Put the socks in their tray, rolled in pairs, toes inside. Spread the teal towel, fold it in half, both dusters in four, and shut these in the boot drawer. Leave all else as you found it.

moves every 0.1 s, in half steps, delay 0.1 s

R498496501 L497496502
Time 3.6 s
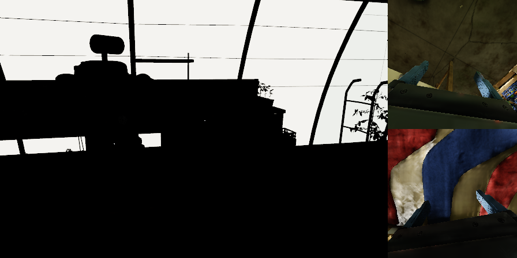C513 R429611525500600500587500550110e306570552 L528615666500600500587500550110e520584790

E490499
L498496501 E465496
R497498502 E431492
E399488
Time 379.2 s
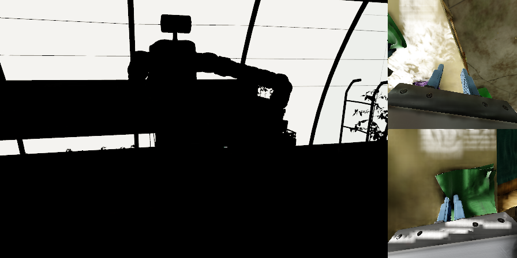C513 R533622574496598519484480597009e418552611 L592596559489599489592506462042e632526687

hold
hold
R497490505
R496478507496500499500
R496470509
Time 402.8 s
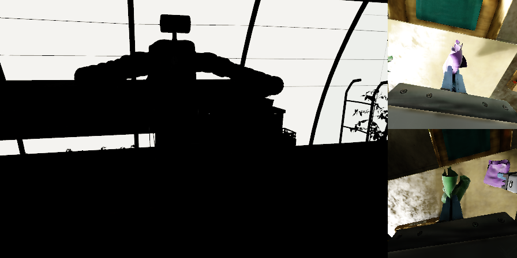C513 R478551574500600500598500522002e358517609 L530591584495600498598505517004e622530675

L470502577502496500500
L464504576502496500500
L458506577500496498500e499514504
L454506574e494512499
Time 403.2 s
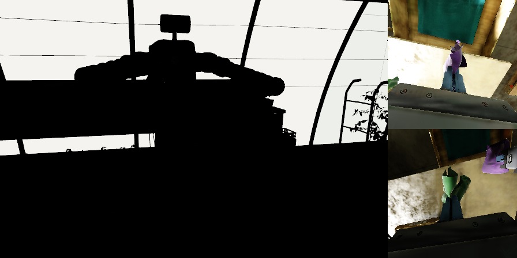C513 R478551575500600500598500522002e358517609 L523592602495600499598505519004e625533680

L451506573500496500500e490520498
L447508570502496500500e485522493
L446510566
L445510559500496500500
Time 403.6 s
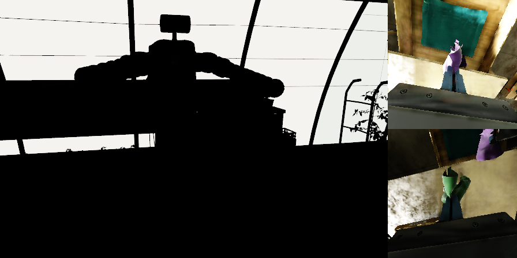C513 R478551575500600500598500522002e358517609 L512594617496600499598504522004e623536680

L447512553500496500500
L449512546500496498500
L451512536
L451512528500498500500
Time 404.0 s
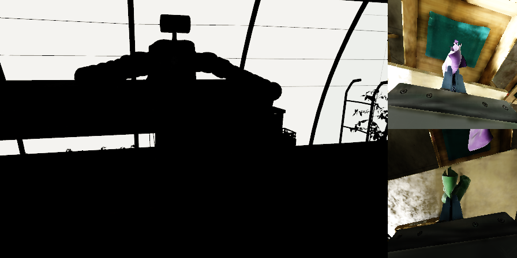C513 R478551574500600500598500522002e359517609 L501597627497600499597503524004e618542676

L453512518
L452512512500498500500e464518471
L447514508e458518468
L443516507500498502500e454522469
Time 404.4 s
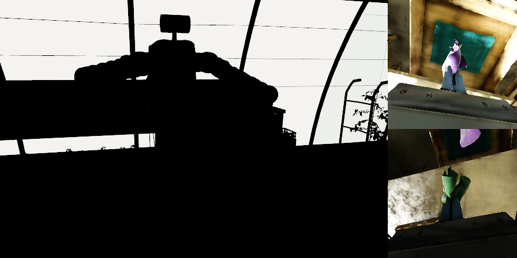C513 R478552574500600500598500522002e359517609 L492600630497600499597503525004e613545672

L437518504
L440520503
L440520503
L444520502
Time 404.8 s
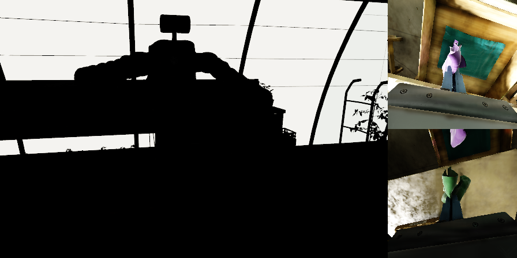C513 R478552574500600500598500522002e359517609 L479604631496600499596504526004e602550665

L449520501500498502500
L455522500
L467522501
L476522499
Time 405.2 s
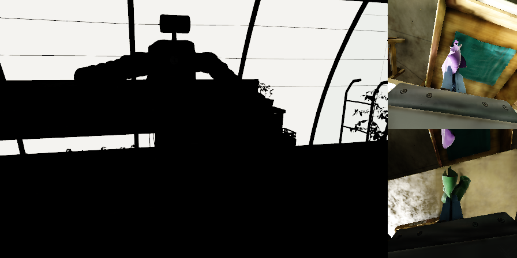C513 R478552574500600500598500522002e359517609 L467610631496600499596504527004e591556661

L486520499497500503500e490510500
L489520502497500505500e497510505
L494524501499500506500e498514508
L496526501
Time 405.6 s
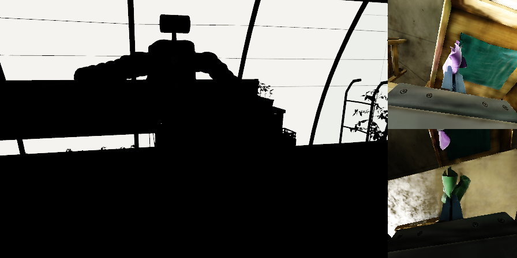C513 R478551574500600500598500522002e359517609 L464615630493600498596507527004e590559661

L498524502499498504500
L498520502497498505500
L500514502
hold
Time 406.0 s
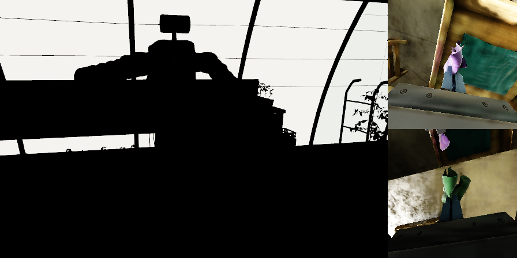C513 R478552574500600500598500522002e359517609 L463621630490599497596510527004e590562663

hold
hold
hold
hold
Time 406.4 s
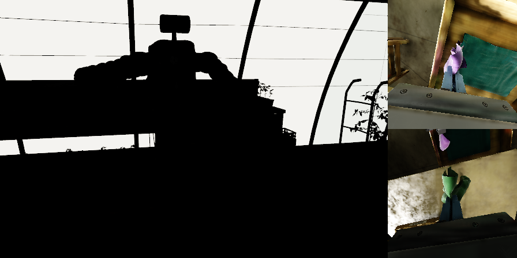C513 R478552574500600500598500522002e359517609 L463621630490599497596510527004e590562663

hold
hold
hold
hold
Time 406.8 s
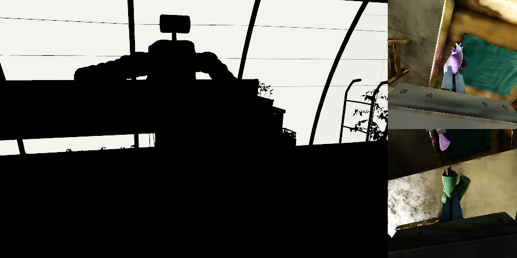C513 R478552574500600500598500522002e359517609 L463621630490599497596510527004e590562663

hold
hold
hold
hold
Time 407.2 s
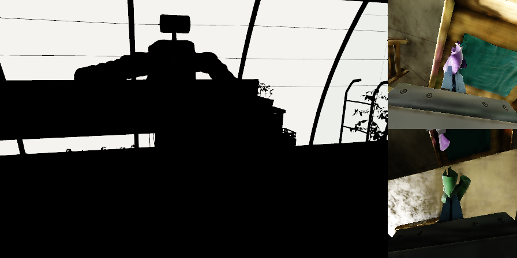C513 R478552574500600500598500522002e359517609 L463621630490599497596510527004e590562663

L503508503499500504500
L507518504499500506500
L513522505498500508500
L515520506498500508500
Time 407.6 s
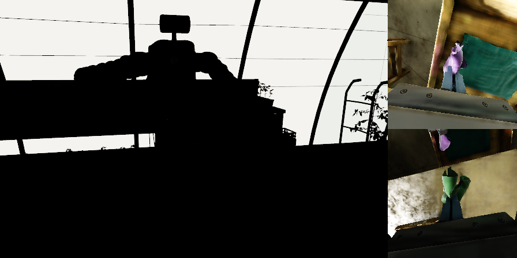C513 R478552574500600500598500522002e359517609 L464624630488599497595513527004e591563665

L517520506498500510500
L519518506495500511500
L523516507495500511500
L525514508497500514500
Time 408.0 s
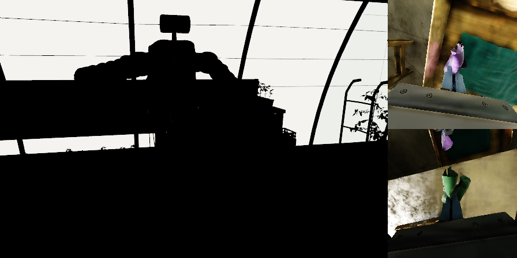C513 R478552574500600500598500522002e359517609 L468628631481598494594520526004e597566671

L525514508497500514500e535502535
L527516506495500513500
L525516508495500513500
L525518508497500514500
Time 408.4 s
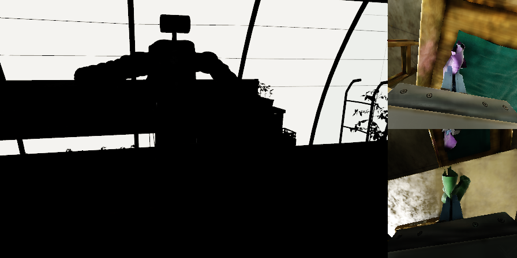C513 R478551574500600500598500522002e358517609 L473632632472596492592530526004e605567679

L523520507497500514500
L523520507497500514500
L523520507495498513500
L523520505495498513500
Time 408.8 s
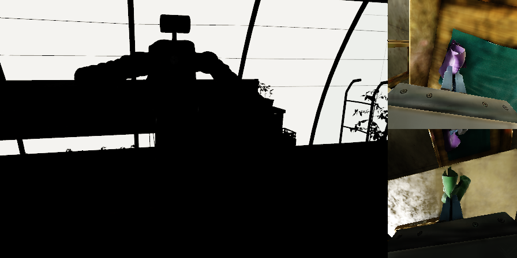C513 R478552574500600500598500522002e359517609 L478637633463592490589539525004e612569689

L523520507494500515500
L523518507496500516500
L523518507497500514500
L521516507495500513500
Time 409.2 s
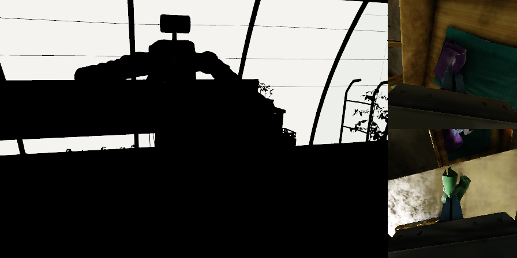C513 R478551574500600500598500522002e359517609 L483641634453587487584549524004e618570698

L519516506495500513500
L519516506497500512500
L517514506497500514500e514494518
L517512506497500514500
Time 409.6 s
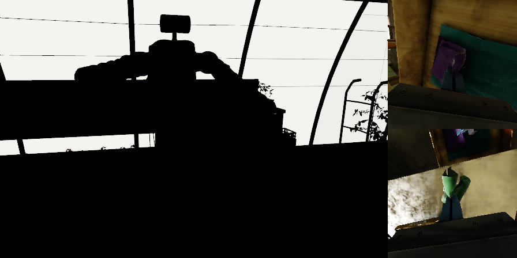C513 R478551574500600500598500522002e359517609 L487645635446582485579557523004e622570706

L517512506497500514500
L515512506495500511500
L509506504
L503500503500500502500
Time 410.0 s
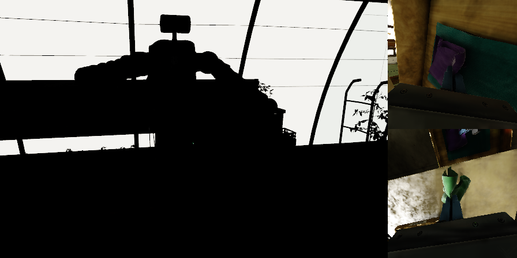C513 R478551574500600500598500522002e359517609 L491648636439577483574564521004e626569711

hold
L498498502
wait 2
L498498502
hold
L498498502
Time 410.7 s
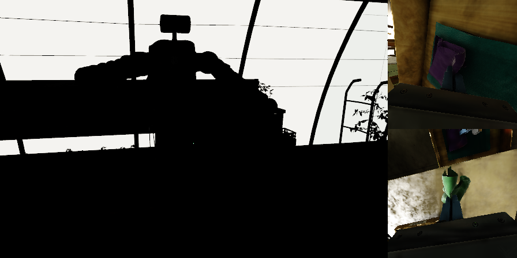C513 R478551574500600500598500522002e359517609 L491648636438577483574564521004e626569711

hold
hold
L496496501500500500530
L496494501
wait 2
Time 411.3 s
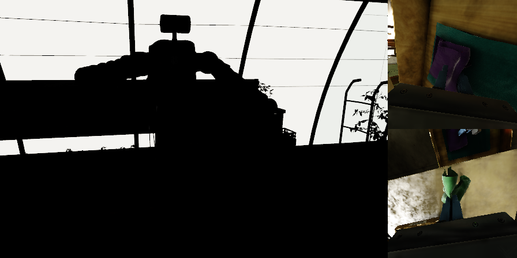C513 R478551574500600500598500522002e359517609 L490648636438577483574564521034e626569711

L505496505
L515494507500500498500
L525492508501500496500
L531492507
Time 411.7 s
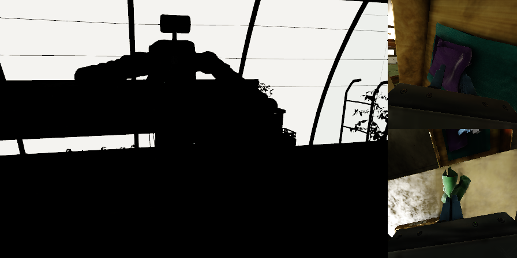C513 R478552574500600500598500522002e359517609 L492648637439577483574564521034e627569712

L533490510501500496500
L535486510501500496500
L529480509503500488500
L529476509504500481503
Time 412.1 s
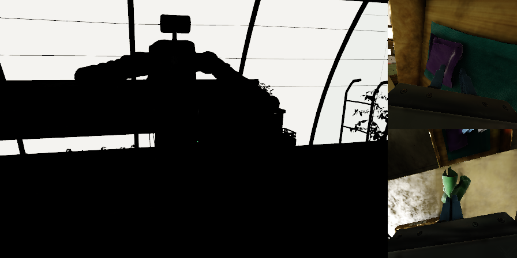C513 R478551574500600500598500522002e359517609 L500645638441579484576561522034e632563715

L525464508505500477500
L525454508507500477503e507466471
L523444507507500477500e506460466
L523434507507500477500
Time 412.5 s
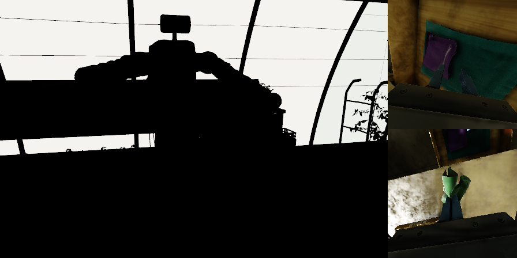C513 R478552574500600500598500522002e359517609 L505639640453587487584549524038e633559713

L523424507507500477500
L521426505505500479500
L512450503504502484500
L503480503503502495503
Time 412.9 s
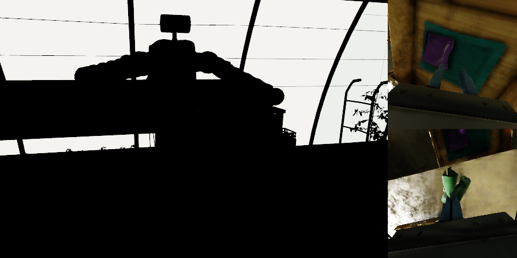C513 R478552575500600500598500522002e359517609 L510625640468594490591533526038e635551708

L500496502
L500500502500500500500
hold
hold
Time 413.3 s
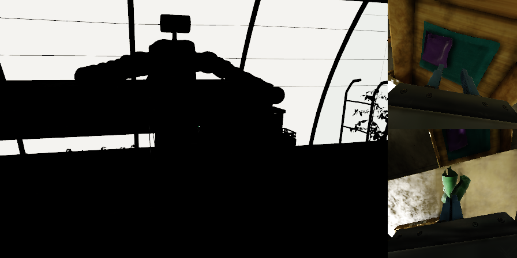C513 R478551574500600500598500522002e359517609 L511623641470595492592531526041e635549706

hold
hold
L493480494488500491500
L487464487473498482497
L481456483468498478500e482500463
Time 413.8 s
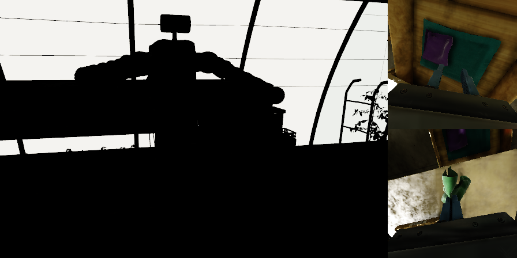C513 R478551574500600500598500522002e359517609 L510619639476596483593527523041e634549704

L480456481468500478500e479500458
L481456477468500478500e475504457
L478458479468498478500e469510456
L479458477468498478500e466510453
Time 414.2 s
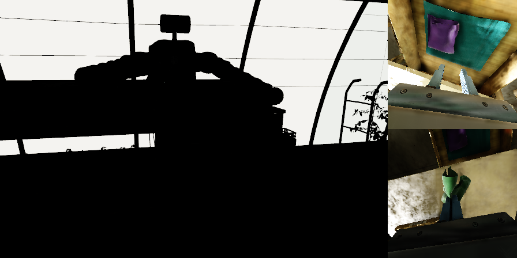C513 R478551574500600500598500522002e359517609 L506612635489593464596519519038e631550698

L477458474468498480497e466508453
L475460474470500481500
L475460476470500479500
L473460473468498478500
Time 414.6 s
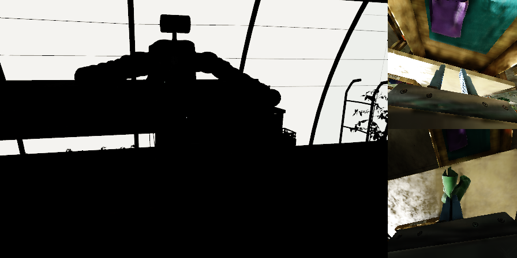C513 R478551574500600500598500522002e359517609 L501602629504581441598507517035e621552686

L471462473468498480500
L470462471467498484500e456502451
L468464470465500490497e462500459
L464462467464500494500e463502463
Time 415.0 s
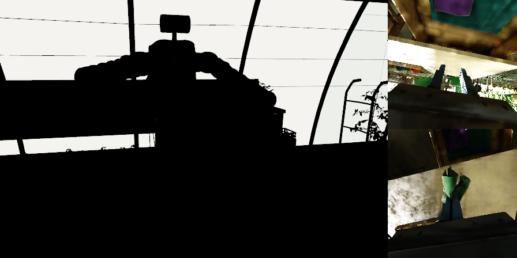C513 R478552574500600500598500522002e359517609 L494595622513563424599500517034e611553676

L464464467464500494500e461504464
L461462462464500494500e457502462
L460466460464500494500e457500462
L458464460464500494500e456498461
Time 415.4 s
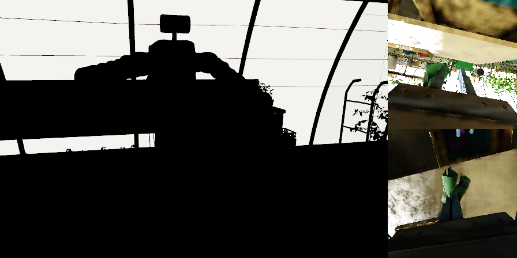C513 R478552574500600500598500522002e359517609 L486587614516541410599500517032e602554668

L456466459464500494500e453498463
L454466457464500494500e451498462
L454466457464502494497e449494462
L453468454464502494497e447492461
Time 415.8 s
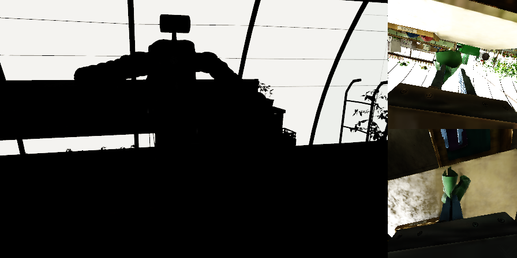C513 R478552574500600500598500522002e359517609 L478582605517519403598500517032e594554661

L456472457466500494500e448494466
L471480475480500497500e468496478
hold
L503496503498500500500
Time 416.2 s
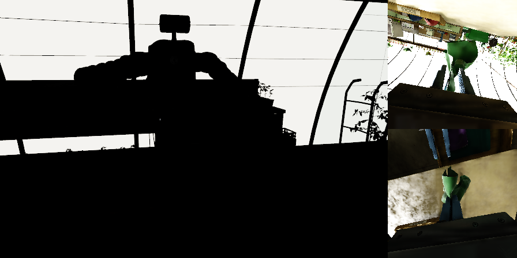C513 R478552574500600500598500522002e359517609 L470577598517501401599500517029e584553654

hold
hold
hold
hold
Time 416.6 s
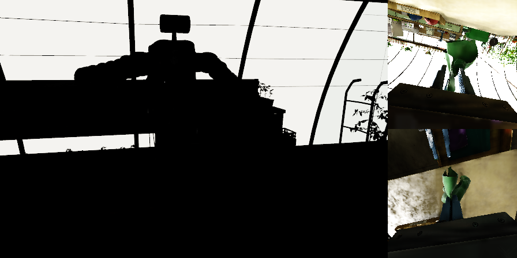C513 R478551574500600500598500522002e359517609 L470577598517500401599500517029e584552654

hold
hold
L503496503
hold
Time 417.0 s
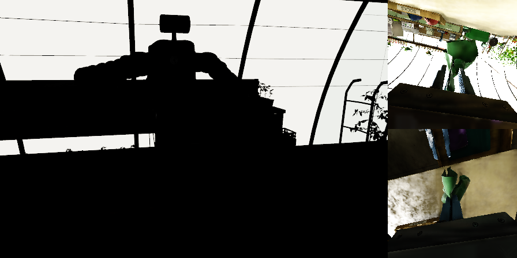C513 R478552574500600500598500522002e359517609 L470577598517500401599500517029e584552654

hold
hold
L502498502
hold
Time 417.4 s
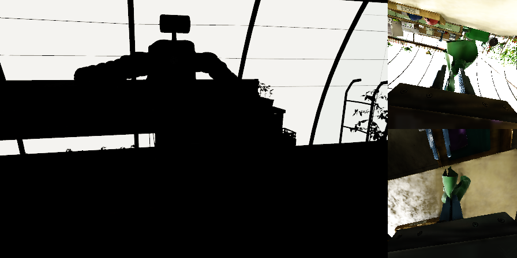C513 R478552574500600500598500522002e359517609 L471577598517500401599500517029e584552654

hold
hold
hold
hold
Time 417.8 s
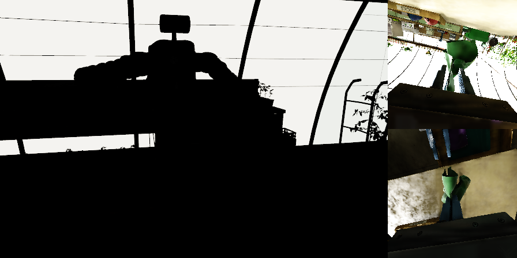C513 R478552574500600500598500522002e359517609 L471577598517500401599500517029e584552654

hold
hold
hold
hold
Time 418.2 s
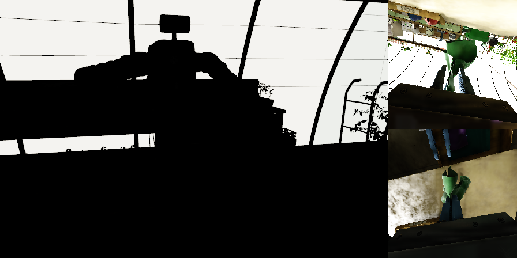C513 R478552574500600500598500522002e359517609 L471577598517500401599500517029e584552654

hold
hold
hold
L507496479
L510498457e507488497
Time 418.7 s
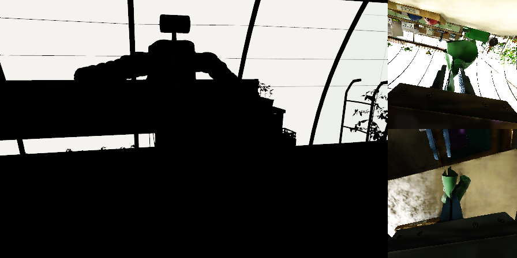C513 R478552574500600500598500522002e359517609 L471577597517500401599500517029e584552654

L512498449e507486497
L510498455e505488497
L510498465e504492499
L508496473e502494498
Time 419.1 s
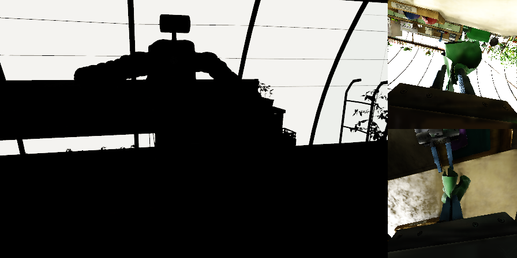C513 R478552574500600500598500522002e359517609 L473577586517500401599500517029e585549653

L506496483
L504498491
hold
hold
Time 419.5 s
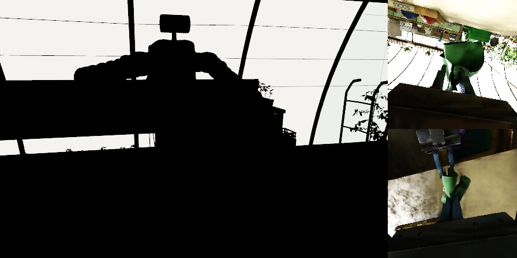C513 R478552574500600500598500522002e359517609 L474577583517500401599500517029e585549653

L500498502500500500471
hold
hold
hold
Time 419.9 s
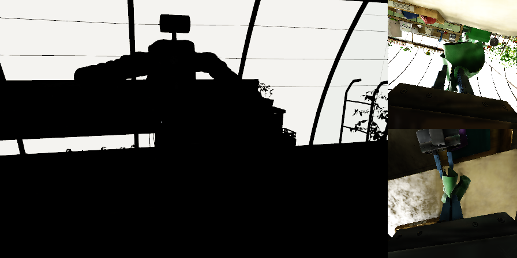C513 R478552574500600500598500522002e359517609 L474578582517500401599500517004e585549653

hold
hold
hold
hold
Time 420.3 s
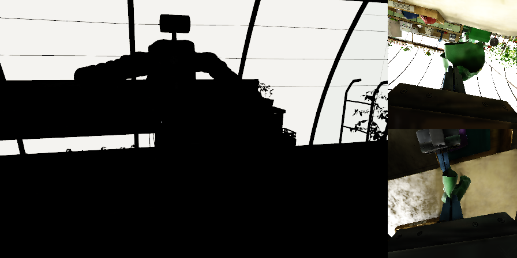C513 R478552574500600500598500522002e359517609 L474578583517500401599500517002e585549653

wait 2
R527458500 L527458500e528476504
R550420497e557458474 L550420497e554450508
R564402498e564420472 L561402495e561440512
R558410499e559422477 L558410497e554446514
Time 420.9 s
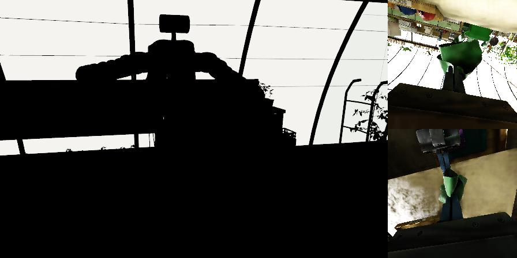C513 R483544574500600500597500522002e364512606 L478570582517500401599499517002e591544654

R552414497e555432482 L550416497e552452516
R546424496e553430485 L544422496e546452515
R540428495e550436489 L540428497500500500500e542456516
R539430499e551456491 L540430497e541456518
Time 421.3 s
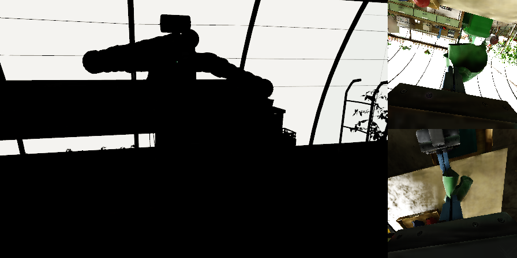C513 R495524572500600500598501522002e376491602 L491550580517500401599500517002e604530658

R537440500e547462492 L535440498e535464516
R535446500e542444497 L533446497e531470517
R529450498e537448498 L529450498e527476516
R523456499e535470498 L523456499e522480513
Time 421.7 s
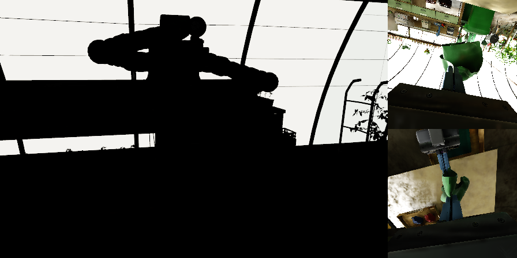C513 R502514572500600500598500522002e382483602 L497540580517500401599500517002e609524661

R516466500 L518466500e516482510
R515472499 L515472499
R510480502 L508480500
R503488503500500500513 L504488501
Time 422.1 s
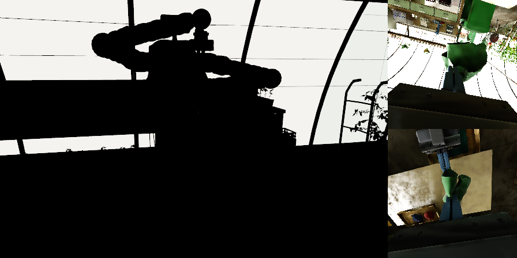C513 R507507571500600500598500522002e387477602 L502532579517500401599500517002e614519663

R500492502
hold
hold
R498498502500500500515
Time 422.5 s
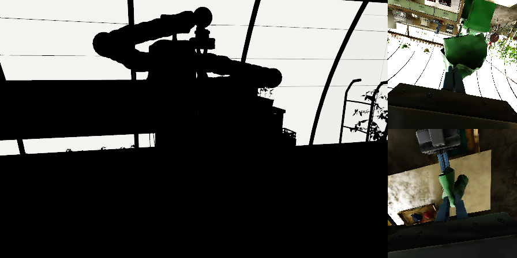C513 R508505571500600500598500522015e388476602 L503531579517500401599500517002e614518664

hold
R497496503500500500503
R485494501 L501496504
R470490497500500500503 L505494505
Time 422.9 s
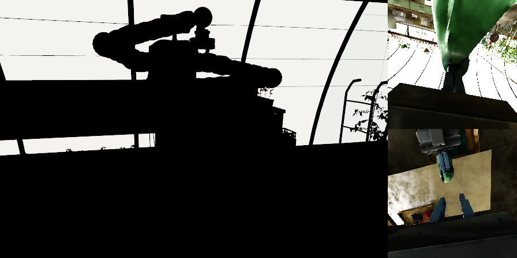C513 R507505571499600500597501522033e387476602 L503531579517500401599500517002e614518664

R449488490 L511492505
R435486489500500500504 L513492505
R435488489e455492510 L515492507
R439490488498500498500e451470516 L515494506500502500500
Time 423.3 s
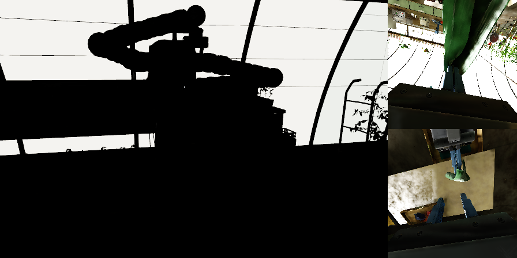C513 R498504569499600500598501522040e380477603 L505530579517500401599500517002e616518666

R451494489494492492500e449482515 L515494506507512495500
R463498493488482489500 L511496505515522489500
R469506493485478486500 L511496505520528486500e549450544
R471508493485478486500 L509498504522530486500e547450546
